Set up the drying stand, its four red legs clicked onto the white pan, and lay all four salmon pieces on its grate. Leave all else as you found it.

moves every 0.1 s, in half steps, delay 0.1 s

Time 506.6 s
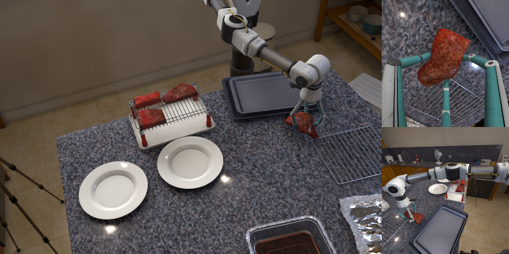C548 R599806521500600500593500536064t500454700i532523700m474518699e529722577

hold
Rt500512498i492491498m505494498
Rt500509499i497493499m500497500
R500494504t500507500i500495500m498498501
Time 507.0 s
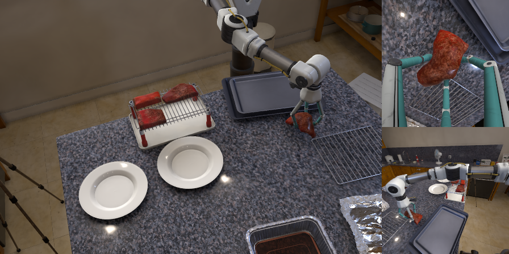C548 R599806521500600500593500536054t500458699i527520699m480515698e529722577

R492478504t500506500i500495500m498498501
R484458503i499495500m499497500
R472444506500496500500t500507499m500497500
R465442510500492500500i498494499
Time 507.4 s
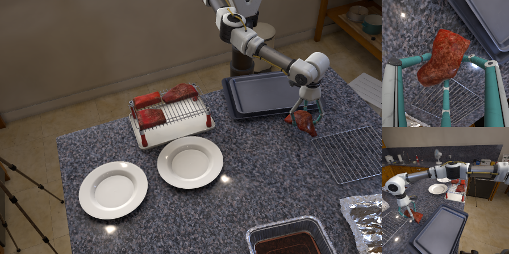C548 R597802521500600500593500536063t500456700i531523700m475517699e527720576

R449448521500484502500m501496499
R434456532500476502500t500511499i494492499m504494499
R420462541500468500500t500515498i488489498m510491497
R413468547502464500500t500518497i484487496m514489496
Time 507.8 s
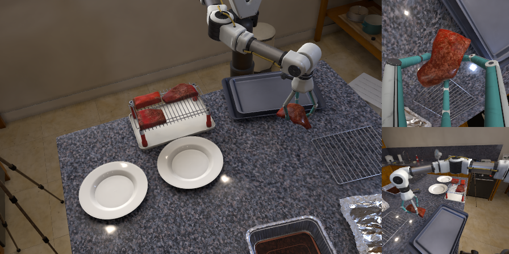C548 R586793525500600500588500548062t500456700i531522700m476517699e510714574

R409470549502462500500t500515498i488489497m510491497
R409470549502460502500t500511499i494492499m504495499
R409470551502460502500t500508499i498494500m499497500
R409470549500460502500t500507499i499494500m498498500
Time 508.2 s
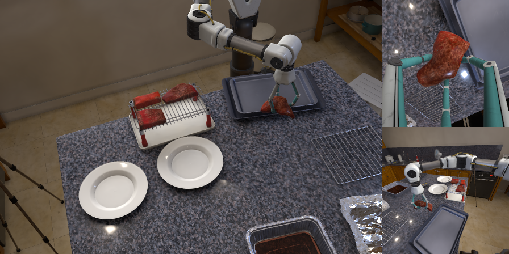C548 R571789532500600500576500565054t500458700i527521699m481514698e495712574

R409470549500460500500t500507499i499494499m498498500
R409470549502460500500i499494499
R409470551502462502500t500507500i499495500m500497500
R409470551502462502500
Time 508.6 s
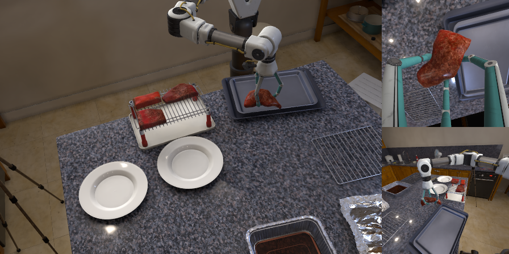C548 R553784542500600500555500583062t500456700i531522700m476517699e472710580

R411470549500460502500m500497500
R409470549500460500500m501496499e409490547
R409470549502460500500t500510499i494492499m504495499
R409472547502462502500t500512498i492491498m506493498
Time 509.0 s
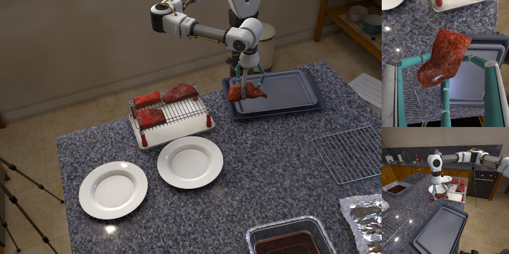C548 R538780549500600499536500593064t500455700i532523700m474518700e460708586

R408474539502462502500t500513498i491490498m508492498
R405476527500462502500t500512498i493492498m506494498
R403482514500464500500t500509499i495493499m503496499
R404488501500468500500t500508499i497494499m501497500
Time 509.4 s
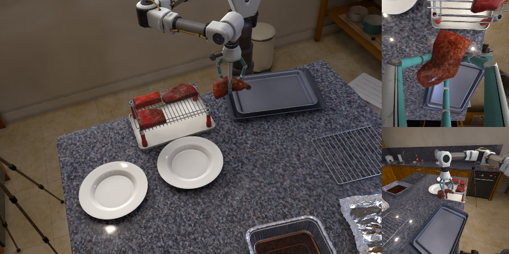C548 R522776555500600500513500599059t500457700i530522700m478516699e445708595

R405492487500470502500i498494499m500497500
R409494479500472502500t500507499m500497500
R410496473500474502500
R410498471500474502500i497494500m501496500
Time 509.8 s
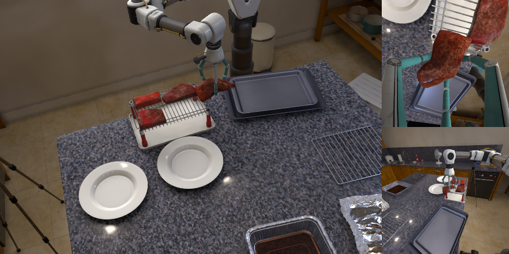C548 R504775552500600500495500600063t500456700i531522700m475518700e435710605

R408498471500474502500i496494499m502495499
R410498471498474502500t500510500i494492499m505494499e470504538
R416498473498476500500t500511499i492491498m506493498e476498533
R427496476498480500500t500512499
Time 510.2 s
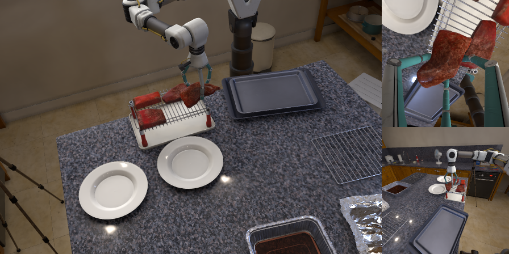C548 R486776546500600500478500597062t500456700i531522700m476517700e428711613

R441496481498484500500t500510499i494492499m503495499
R455496487498488502500t500509499i496494499
R474496493500492502500t500508499i497494499m501497499
Ri497494499
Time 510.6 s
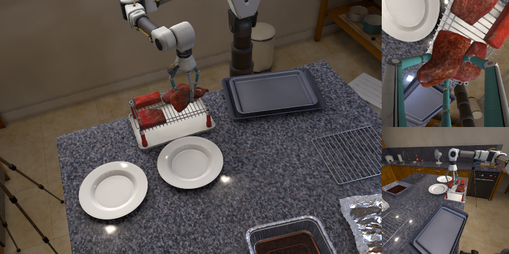C548 R477776543500600500470500595062t500456700i531522700m476517699e426711615

Rt500508499i497494499m501497499
R502496504498500500500i497494500m501496500
Rt500510499i495493499m504495499
R502496504t500512498i491491498m507493498
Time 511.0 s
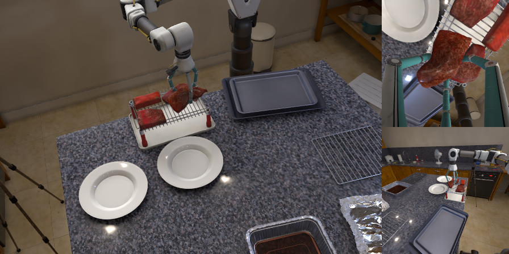C548 R477776543500600500469500595064t500455700i532523700m474518699e426711615

Rt500513498i490490498m508492498
R502508502500500500500t500511499i492491499m506494499
R500522502t500509499i495493499m503495499
R498530502t500508499i497494499m501497500
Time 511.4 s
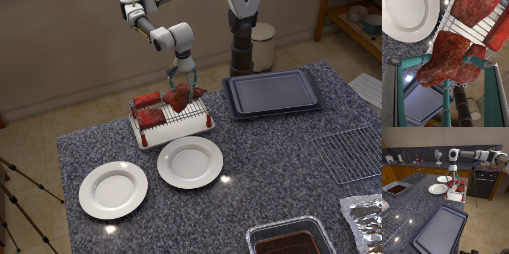C548 R477778543500600500469500595059t500456700i530521700m478516699e426711616

R496532502t500508499i498494499m500497500
R496530502t500507499i498494499m500497500
R494528500
R492526500i497494500m501496500
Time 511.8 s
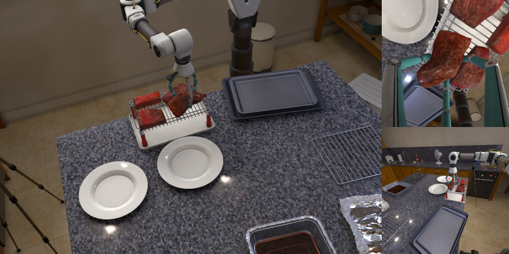C548 R476784542500600500469500595063t500455700i532522700m475518700e426713616

R492526500i496493499m502496499
R492524500t500511499i493492499m505494498
R492522500t500512499i492491498m507493498
R494516500t500513499i491491498m508492498
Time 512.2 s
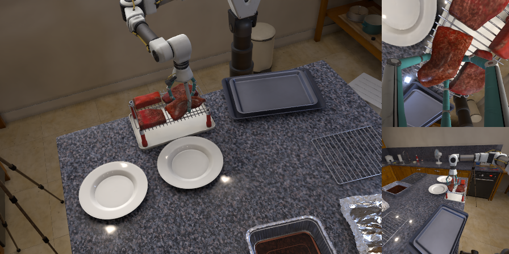C548 R474788542500600500469500595062t500455700i531522700m475518699e426713617

Rt500511499i494492499m506494499
Rt500509499i497494500m503495499
Rt500508499i499495500m502496499
Rt500507499m502496499
R502498504i499495499m502496499
Rt500502500i504498500m496499500
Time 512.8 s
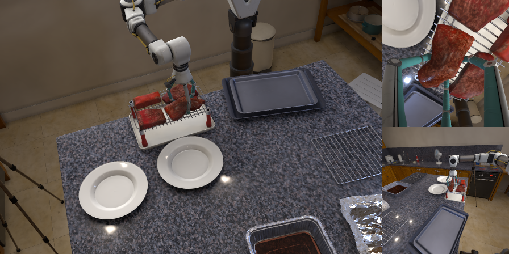C548 R473790541500600500469500595061t500456700i529521699m474518699e425714617

Rt500490501i516505501m482507501
Rt500480500i526511500m471513500
Rt500482499i525510499m472513499
Rt500486498i520508498m478511498
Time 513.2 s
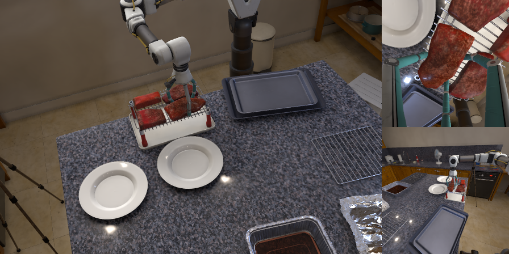C548 R473790542500600500469500595103t500439700i549530700m452528700e425714617

Rt500495499i507503499m493504499
Rt500499500i501501500m499500500
Rt500502501i498499501m503498501
R502486502
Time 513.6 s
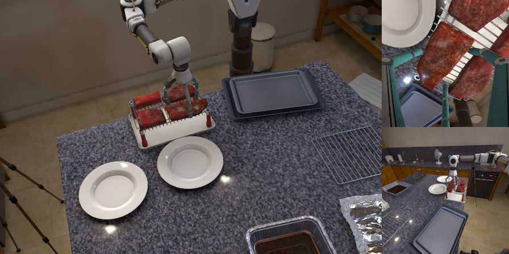C548 R473790542500600500469500595125t500431699i560534699m440534699e425714617

R502474502
R502458502i499500500
R502448504
R500436504
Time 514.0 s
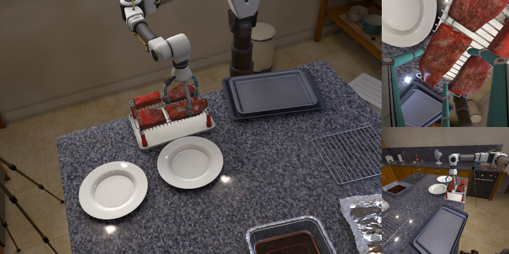C548 R474785541500600500469500595122t500432700i559534700m441534700e425713617

R500428504
R502430502
R502444502
R502464502
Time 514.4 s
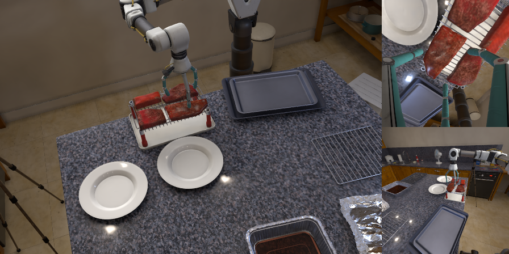C548 R473773541500600500469500595122t500432700i558534700m441534700e426711616

hold
hold
hold
R533496514500492500500t500501500i499499500m501500500
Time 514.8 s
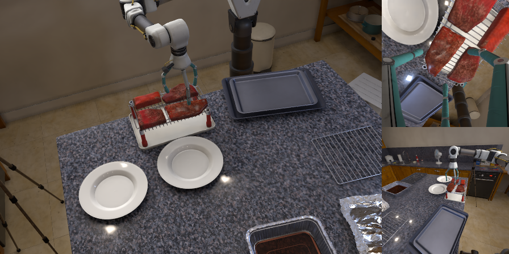C548 R473771541500600500469500595122t500432700i558534700m441534700e426711616

R567496522500484500500t500504500i496497500m504498500
R600494532500476500500e522492471
R618492535500472500500t500505500i496498500e528488464
R624492539500470500500t500505500i497498500m504498500e534488458
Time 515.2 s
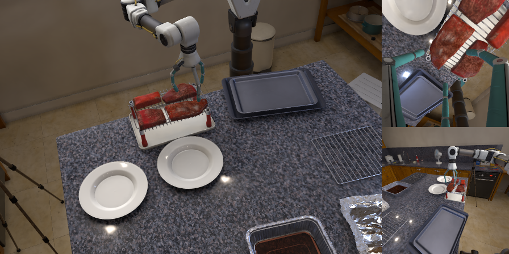C548 R488771545500600500458500591114t500436700i555531699m445532700e429710611

R626492539500470500500t500506500i492496500m508495500e538490456
R626492539500470500500t500520499i473485498m526485498e547490449
R626492539502472500500t500503500i497498500m503498500e549488449
R625494541502470498500t500494500i508505500m492504500
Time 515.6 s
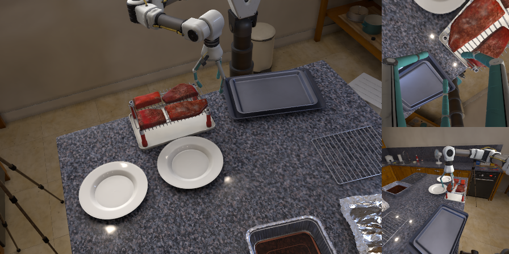C548 R507770551499600500444500583078t500451699i538522699m462522699e435708604

R624496539500470498500
R624504539500470498500i507504500
R624512539500472500500t500499500
R622526537500472500500
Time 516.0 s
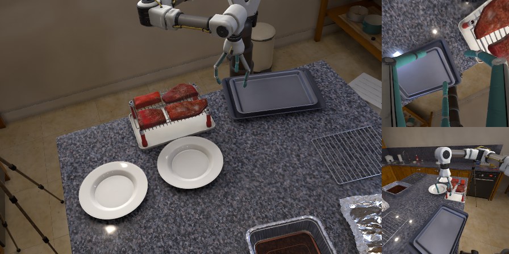C548 R529770557500600500430500571107t500440700i552530699m448529700e447706594

R618538537500472500500
R612552536500472498500e576512458
R606562534500474498500
R602570532500476498500
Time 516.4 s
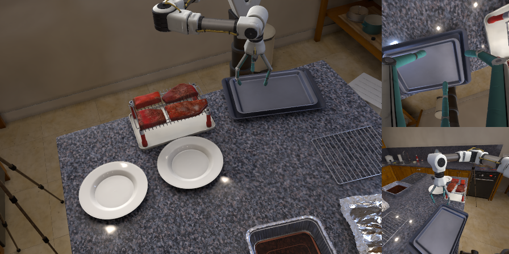C548 R550778563499600500419500558107t500440700i552530700m448530700e462707584

R598572533500478498500
R592570531500478500500
R584564527500480500500
R567550522500484498500
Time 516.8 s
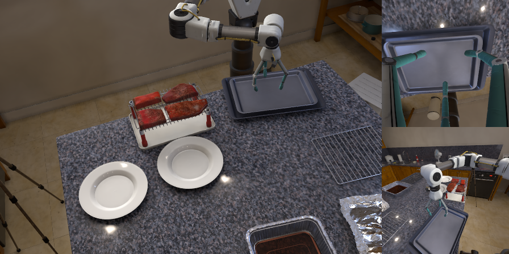C548 R568792568499600501411499545107t500440700i552530700m448530700e481713577

R549536517500488498500
R527518511
hold
hold
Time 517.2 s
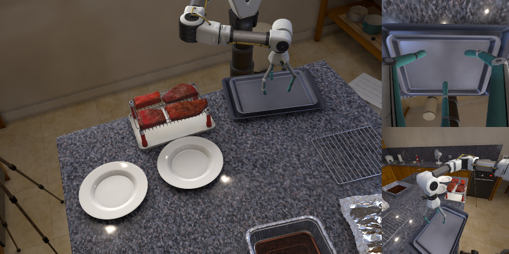C548 R575797570500600501408499540107t500440700i552530700m448530700e487716576

hold
R502524502
R502550500
R502570498
R502572496498500500500e500532502
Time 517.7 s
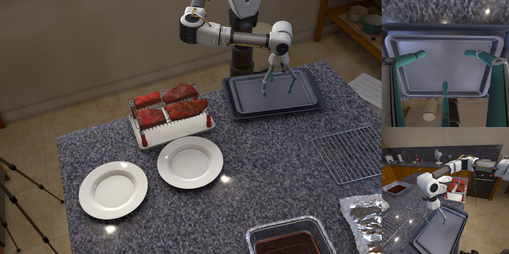C548 R575801570500600501408500540107t500440700i552530700m448530700e487718576

R502564492e500528502
R501550484e498522502
R498532472e500512500
R498514460
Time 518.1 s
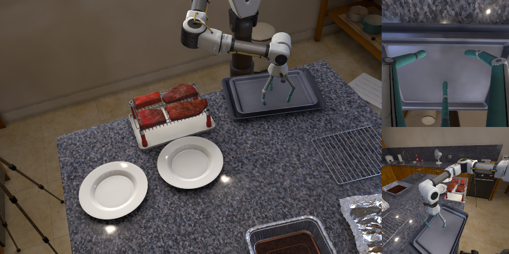C548 R575814567500600500408500540107t500440700i552530700m448530700e489723576

R498502456
R497496452
R497496450
R497498450500498500500
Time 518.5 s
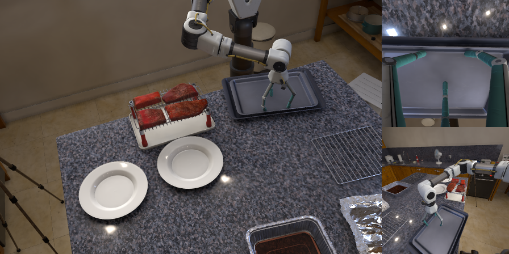C548 R574815559500600500408500540106t500440700i551530700m448530700e489723576

R497498450i502499500
R497500446i504498500
R497500446498500500500t500497500i506497500
R497500446i507497500
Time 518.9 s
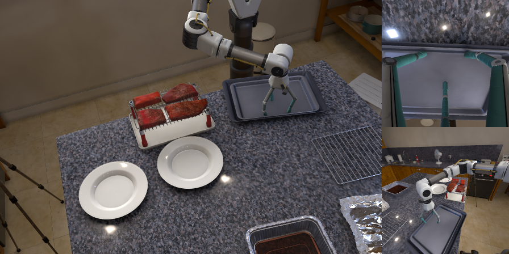C548 R574814552500600501408500539104t500442700i548532699m448530700e490724575

R497500448i508498500
R497500448t500498500i508498500
R497500450i509499500
R495500450
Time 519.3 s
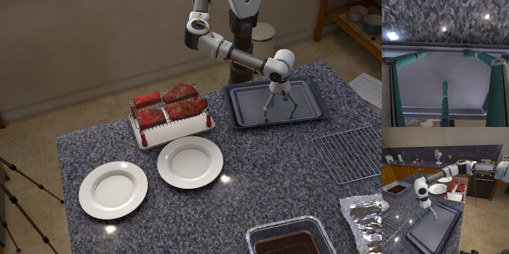C548 R573814543500600500408500539105t500440700i549529699m448530700e492724575

R495500452i509500500
R498500458498498500500i510500500
R498500472
R499500486i511501500
